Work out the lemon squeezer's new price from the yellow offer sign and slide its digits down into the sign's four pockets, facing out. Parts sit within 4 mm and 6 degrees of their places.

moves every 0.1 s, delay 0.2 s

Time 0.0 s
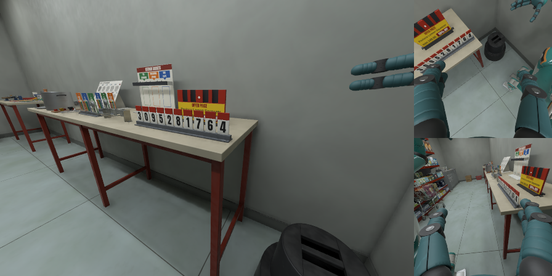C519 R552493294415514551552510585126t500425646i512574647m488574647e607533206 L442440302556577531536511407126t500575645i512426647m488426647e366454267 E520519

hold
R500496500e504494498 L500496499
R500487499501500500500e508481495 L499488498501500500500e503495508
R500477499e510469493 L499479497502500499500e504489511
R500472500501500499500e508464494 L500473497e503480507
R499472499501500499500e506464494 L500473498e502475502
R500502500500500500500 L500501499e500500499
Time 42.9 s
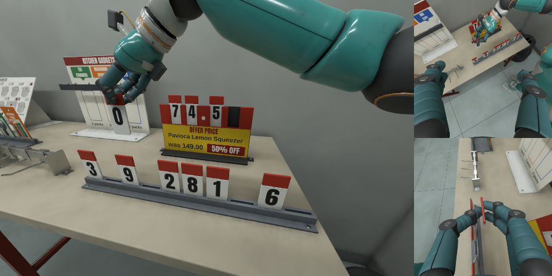C523 R456506331428566523530499595000t500492644i512507646m488508646e562497290 L415443268538576553571513431126t500575645i512426647m488426647e360462214 E495523

R549487512
R549484512
R549485512
R549485512
R549485511
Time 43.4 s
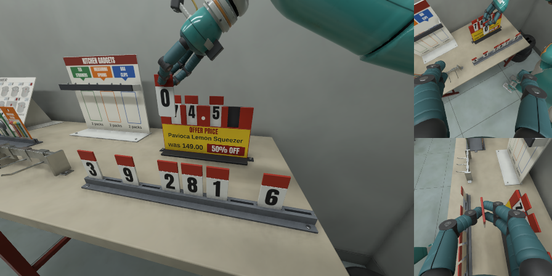C523 R483497337428566523530499595000t500492644i512507646m488508646e581494288 L415443268538576553571513431126t500575645i512426647m488426647e360462214 E495523

R549485512
R549485513
R548485513
R547486517
R541489522
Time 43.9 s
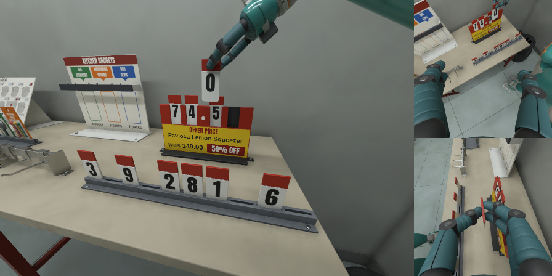C523 R510489343428566523530499595000t500492644i512507646m488508646e596490283 L415443268538576553571513431126t500575645i512426647m488426647e360462214 E495523

R527498528
R514507529
R505515520
R502518509500501499500
R500515502
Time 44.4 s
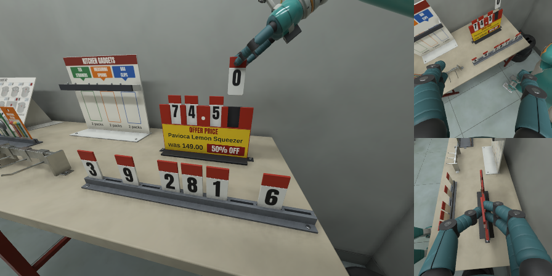C523 R523489355428566523530499595000t500492644i512507646m488508646e596487283 L415443268538576553571513431126t500575645i512426647m488426647e360462214 E495523

R500509500
R500505500
hold
hold
hold
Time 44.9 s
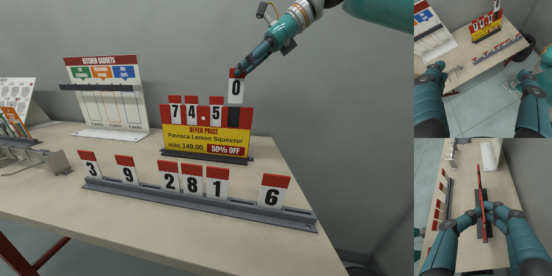C523 R524494356429566523531499595000t500492644i512507646m488508646e597490283 L415443268538576553571513431126t500575645i512426647m488426647e360462214 E495523

hold
R499502499500502500500
R499503499500503500500
R499504499
R500504500
R500505500t500523487m500480490
R500505500
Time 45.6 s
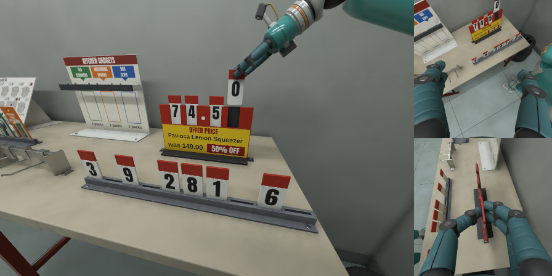C523 R523495355430566525533499594000t500492644i512507646m488508646e597491282 L415443268538576553571513431126t500575645i512426647m488426647e360462214 E495523

R500505500
R500505500
hold
hold
hold
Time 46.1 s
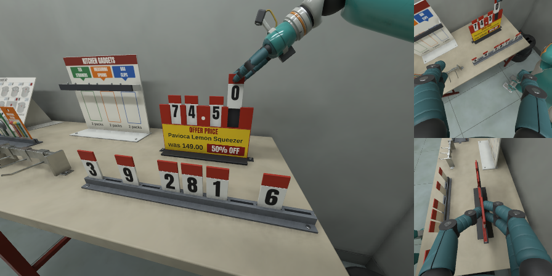C523 R523498355429566525533499594000t500492645i512507646m488508646e597492282 L415443268538576553571513431126t500575645i512426647m488426647e360462214 E495523

R500504500
R500508500
R500516499
R500522499
R500523500
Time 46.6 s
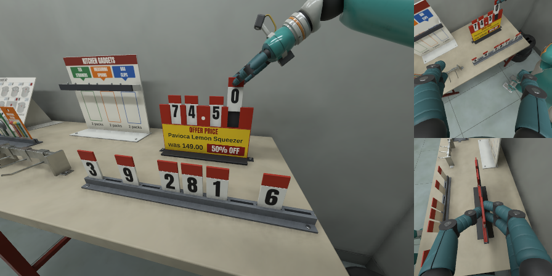C523 R523502355430566525533499594000t500492645i512507646m488508646e598494281 L415443268538576553571513431126t500575645i512426647m488426647e360462214 E495523

R500522500e502508495
R499517500
R500512499t500518491i500485493m500485493
R500507500t500506497i500495498m500495498
Rt500499500i500501500m500501500
